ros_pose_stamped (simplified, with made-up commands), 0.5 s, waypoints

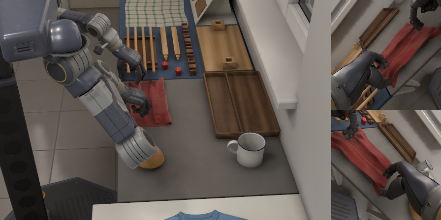R 295 -72 39, 1 -1 -100, 100 -1 1, 39, tips 15 19 124, 24 74 125, 7 73 125, -10 40 66, -21 39 59. L 342 125 44, 0 0 -100, -86 52 0, 36, tips 15 -21 124, 24 -72 125, 6 -73 125, -10 -40 66, -21 -39 59. Base. Camera -55 -1379 1155, 26 73 -63, 94 -34 0
right_pose: {position: {x: 0.2951, y: -0.0718, z: 0.0394}, orientation: {x: 0.712, y: 0.702, z: 0.001, w: 0.005}}
right_gripper: {position: 0.0392}
right_thumb: {thumb_x: 0.0151, thumb_y: 0.0193, thumb_z: 0.1241}
right_index: {index_x: 0.0236, index_y: 0.0735, index_z: 0.1253}
right_middle: {middle_x: 0.0067, middle_y: 0.0734, middle_z: 0.1254}
right_ring: {ring_x: -0.0097, ring_y: 0.0400, ring_z: 0.0658}
right_little: {little_x: -0.0212, little_y: 0.0387, little_z: 0.0591}
left_pose: {position: {x: 0.3418, y: 0.1247, z: 0.0444}, orientation: {x: 0.492, y: -0.871, z: 0.000, w: 0.001}}
left_gripper: {position: 0.0364}
left_thumb: {thumb_x: 0.0152, thumb_y: -0.0213, thumb_z: 0.1240}
left_index: {index_x: 0.0238, index_y: -0.0725, index_z: 0.1251}
left_middle: {middle_x: 0.0063, middle_y: -0.0729, middle_z: 0.1250}
left_ring: {ring_x: -0.0099, ring_y: -0.0401, ring_z: 0.0656}
left_little: {little_x: -0.0209, little_y: -0.0392, little_z: 0.0593}
base: {forward: 0.0000, left: 0.0000, turn_left: 0.000}

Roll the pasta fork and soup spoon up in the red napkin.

right_pose: {position: {x: 0.2945, y: -0.0737, z: 0.0314}, orientation: {x: 0.712, y: 0.702, z: 0.002, w: 0.006}}
right_gripper: {position: 0.0355}
right_thumb: {thumb_x: 0.0151, thumb_y: 0.0213, thumb_z: 0.1241}
right_index: {index_x: 0.0236, index_y: 0.0726, index_z: 0.1253}
right_middle: {middle_x: 0.0067, middle_y: 0.0731, middle_z: 0.1250}
right_ring: {ring_x: -0.0098, ring_y: 0.0399, ring_z: 0.0658}
right_little: {little_x: -0.0207, little_y: 0.0387, little_z: 0.0600}
left_pose: {position: {x: 0.3406, y: 0.1273, z: 0.0364}, orientation: {x: 0.492, y: -0.871, z: 0.000, w: 0.002}}
left_gripper: {position: 0.0330}
left_thumb: {thumb_x: 0.0150, thumb_y: -0.0231, thumb_z: 0.1233}
left_index: {index_x: 0.0238, index_y: -0.0712, index_z: 0.1243}
left_middle: {middle_x: 0.0063, middle_y: -0.0714, middle_z: 0.1242}
left_ring: {ring_x: -0.0100, ring_y: -0.0402, ring_z: 0.0657}
left_little: {little_x: -0.0206, little_y: -0.0392, little_z: 0.0600}
base: {forward: -0.0001, left: -0.0001, turn_left: 0.000}
